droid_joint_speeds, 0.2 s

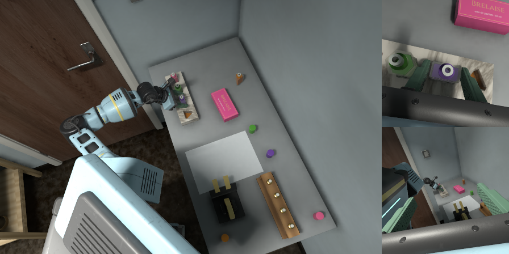R joints 75 31 -22 121 -64 65 -21, 379 -50 442, -15 99 -7, 99 15 -2, 110. L joints -47 28 65 110 -101 44 -17, 139 691 54, 58 27 -77, 42 -91 0, 55. Torso joints 439. Base. Camera 365 127 1171, -14 36 -92, 99 11 -11

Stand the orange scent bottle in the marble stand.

[0.00, 0.00, 0.00, 0.00, 0.00, 0.00, 0.00, 0.00, -0.09, 0.00, 0.17, 0.10, 0.06, 0.10, 0.07, 0.50, 0.000, 0.000, 0.000, 0.00]
